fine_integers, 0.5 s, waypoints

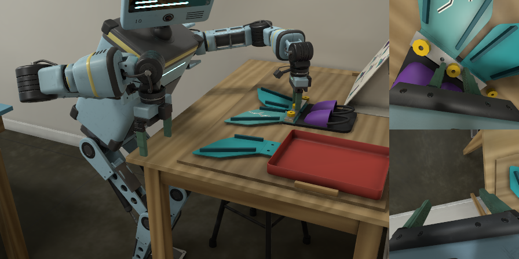R 385 -458 169, 0 0 -100, 0 100 0, 110. L 588 206 52, 0 -1 -100, -46 89 -1, 38. Base. Camera 963 -1298 703, -43 79 -44, 88 47 -3
38470,-45825,16876,0,-31414,-3,11000,58756,20616,5194,-7418,30507,-173,3779,0,0,0

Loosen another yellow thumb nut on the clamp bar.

38460,-45833,16877,0,-31416,0,11000,58810,20548,5293,10172,29646,-121,3779,4,-13,-4
